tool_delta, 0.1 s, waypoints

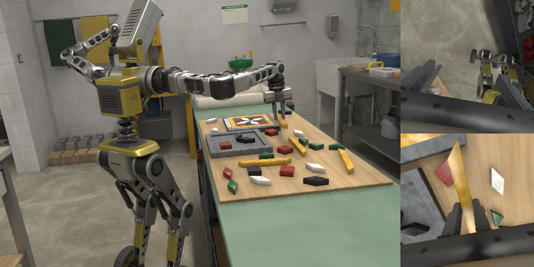R 308 400 1394, 9 100 1, 100 -9 2, 21. L -471 189 1941, 0 100 0, 83 0 -55, 110. Base. Camera 1368, -2 31 95, 100 8 0

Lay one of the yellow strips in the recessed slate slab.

R474436494501500498491 L501501500500500500500 B500500500
